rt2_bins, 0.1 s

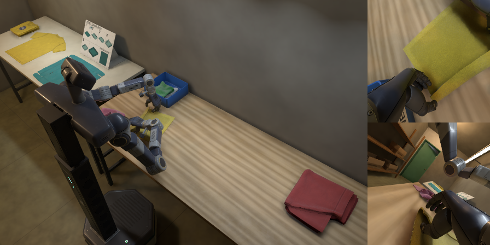R 338 96 831, -12 53 -84, -19 82 54, 39, tips 15 19 124, 21 74 125, 4 74 125, -13 75 122, -28 77 109. L 561 153 832, -12 53 -84, -19 82 54, 39, tips 15 -20 124, 21 -74 126, 4 -74 125, -13 -75 121, -28 -76 109. Base. Camera -460 -1228 2305, 50 52 -69, 68 -73 -6

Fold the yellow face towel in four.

0 127 130 128 128 128 128 147 128 128 128 128 128 128 128 128 128 128 128 128 128 128 128 127 131 128 128 128 128 150 128 128 128 128 128 128 128 128 128 128 128 128 128 128 128 128 128 128
